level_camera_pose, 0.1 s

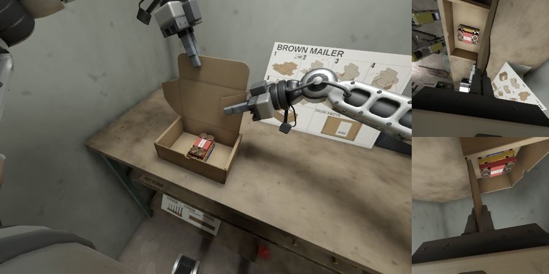R 69 254 374, -80 50 34, -40 -1 -92, 9. L -24 140 423, 36 92 -17, 41 1 91, 2. Base. Head 19 45. Camera 414, 0 70 71, 100 0 0
R517564343420550534460499408009 L494535356536592483541501591002 B500500500 E500500

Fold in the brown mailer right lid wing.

R518564345420550534460499408006 L494535356537591484540500592000
